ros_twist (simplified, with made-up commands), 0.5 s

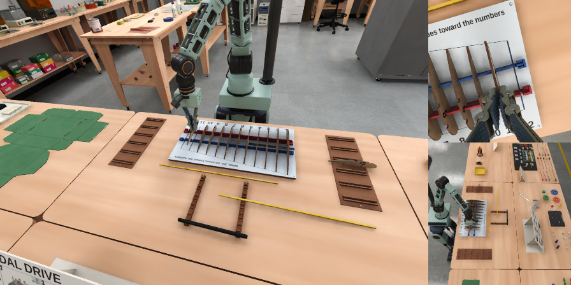R 360 -163 62, 0 -1 -100, 0 -100 1, 3. Base. Camera 1010 140 611, -70 -23 -68, -25 97 -7

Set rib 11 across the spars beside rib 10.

twist: {linear: {x: -0.002, y: 0.003, z: -0.055}, angular: {x: 0.00, y: 0.02, z: 0.00}}
gripper: {position: 0.000}
cmd_vel: {linear: {x: 0.000, y: 0.000}, angular: {z: 0.000}}
